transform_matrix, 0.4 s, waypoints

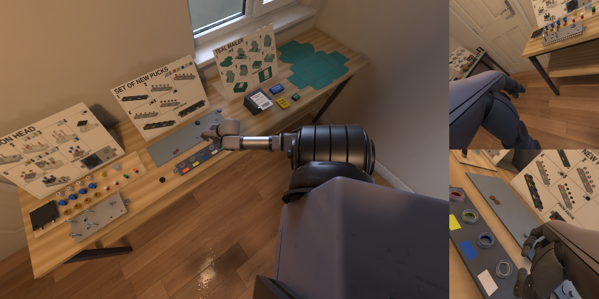R 360 -490 34, 0 0 -100, 96 -29 0, 10, tips 16 28 108, 22 63 109, 5 44 73, -11 40 65, -27 37 59. L 320 310 187, 0 0 -100, -100 0 0, 96, tips 15 12 123, 26 -105 124, 5 -106 125, -16 -106 122, -40 -102 103. Base. Camera 175 -61 865, 11 -43 -89, -97 -25 0
right matrix: 0.288 0.958 0.003 0.360 0.958 -0.288 0.002 -0.490 0.003 0.002 -1.000 0.034; gripper: 0.010; thumb: 0.016 0.028 0.108; index: 0.022 0.063 0.109; middle: 0.005 0.044 0.073; ring: -0.011 0.040 0.065; little: -0.027 0.037 0.059
left matrix: 0.001 -1.000 0.000 0.320 -1.000 -0.001 0.002 0.310 -0.002 0.000 -1.000 0.187; gripper: 0.096; thumb: 0.015 0.012 0.123; index: 0.026 -0.105 0.124; middle: 0.005 -0.106 0.125; ring: -0.016 -0.106 0.122; little: -0.040 -0.102 0.103
base: 0.000 0.000 0.000

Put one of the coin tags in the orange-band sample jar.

right matrix: 0.613 0.790 0.005 0.503 0.790 -0.613 -0.002 -0.418 0.002 0.005 -1.000 0.023; thumb: 0.016 0.029 0.108; index: 0.022 0.064 0.109; middle: 0.005 0.044 0.074; ring: -0.011 0.040 0.066; little: -0.027 0.037 0.060
left matrix: 0.001 -1.000 0.000 0.320 -1.000 -0.001 0.000 0.310 0.000 0.000 -1.000 0.187
